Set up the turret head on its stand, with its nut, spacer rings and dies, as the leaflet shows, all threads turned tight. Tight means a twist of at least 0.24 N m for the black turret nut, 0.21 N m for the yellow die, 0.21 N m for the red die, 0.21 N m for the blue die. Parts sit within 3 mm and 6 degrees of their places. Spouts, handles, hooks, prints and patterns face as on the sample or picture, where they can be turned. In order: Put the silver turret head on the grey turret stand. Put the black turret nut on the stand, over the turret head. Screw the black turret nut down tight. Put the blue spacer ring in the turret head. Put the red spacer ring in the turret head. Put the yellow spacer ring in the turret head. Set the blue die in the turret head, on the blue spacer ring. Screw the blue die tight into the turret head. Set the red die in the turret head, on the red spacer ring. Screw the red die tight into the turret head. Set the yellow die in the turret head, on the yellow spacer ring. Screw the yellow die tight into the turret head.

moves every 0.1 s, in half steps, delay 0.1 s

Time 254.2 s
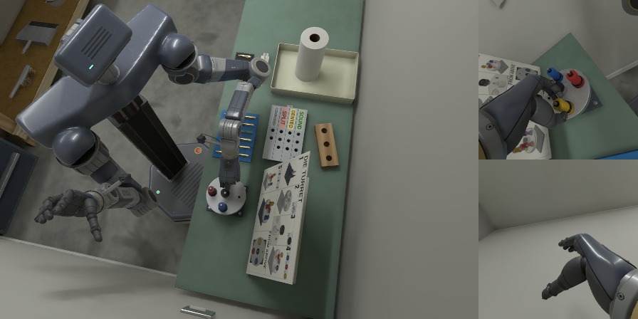C569 R402661278545450426460415534096t515488623i521606624m504606625r487607622l472604602e388786317 L469788339500600500501500600031t515476624i523430625m506430625r490459563l478460557e498757436

L500500500501394498500r500500502
L500500500501402498500t500495500i500504500m500505500r500501502l501501501
L500500500501422498500l501501501
L499502502501460498500t500495500i500504500m500505500
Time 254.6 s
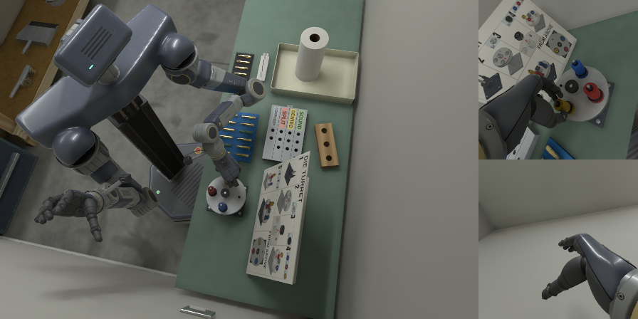C569 R402661278545450426460415534096t515488623i521606624m504606625r487607622l472604602e388786317 L469788339500600499433500574026t515474624i523432625m506433625r490460566l478461559e492767421

L499502502501510498500t500498500i501500500m500501500e508492507
L499502502503552499500t501487497i500504499m500505498r500500498l500500499
L501500503503586499500t502476492i499509497m500510496r500500497l500500497
L501500503502602501500t502474490i498511497m499511495r500500497l501500497e528448590
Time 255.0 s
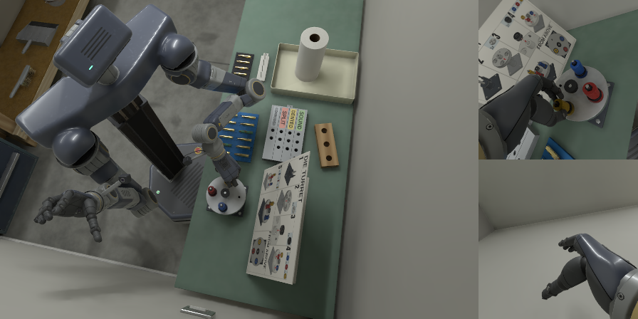C569 R401661278545450426460415534096t515488623i521606624m504606625r487607622l472604602e388786316 L468788339500600500446500584020t516471624i524436625m506436625r490460565l479461559e493767421

L501500503500604500500t501476492m499512496r500500497
L502500501500602500500t500480493i499508498m500511496r500500497l501499498
L502500501500598500500t499482494i499507498m500510496r500500497l500500498
L501498498499596502500t498485495i499506498m500508497r500500497l500500498
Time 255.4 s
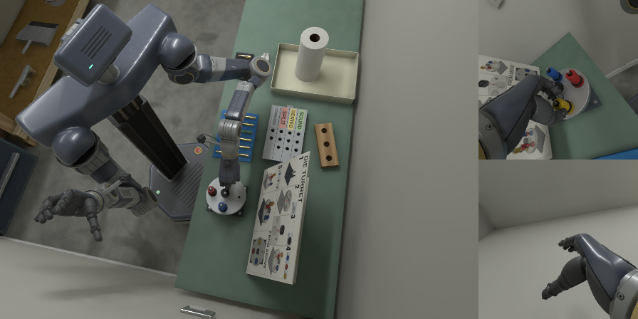C569 R401661278545450426460415534096t515488623i521606624m504606625r487607622l472604602e388786317 L469788339501600501521499598018t517469624i523437624m506436625r490460561l479460555e499755435

L501498498499598502500t498487496i499505499m500507498r500500497l500500498
L501498498499602502500t498488497i500504500l500499498
L501498498500606500500t497489497m500506498r500499498l500499498
L499500497500610500500t497490497i500503499m500505498
